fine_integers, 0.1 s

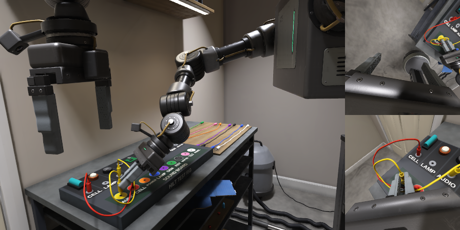R 561 175 74, 63 46 -63, 58 -81 0, 11. L 490 401 284, 0 0 -100, 0 -100 0, 110. Base. Camera 276 676 364, 26 -95 -19, -97 -25 -5
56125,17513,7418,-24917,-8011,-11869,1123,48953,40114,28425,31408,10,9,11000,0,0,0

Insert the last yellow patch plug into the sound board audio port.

56173,17394,6648,-24906,-8000,-11877,44,48995,40066,28432,31413,9,4,11000,2,0,0
